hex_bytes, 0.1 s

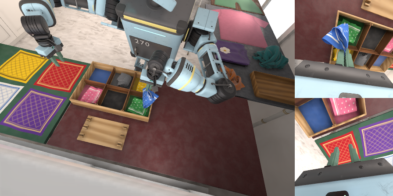R -438 569 545, 0 100 0, -33 0 -94, 30. L 57 594 409, -10 100 2, -98 -10 19, 3. Base. Camera 793, 7 86 51, 100 -9 0

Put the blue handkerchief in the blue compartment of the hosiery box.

800800800800800800B98800800800800800800F7680F72F7D2
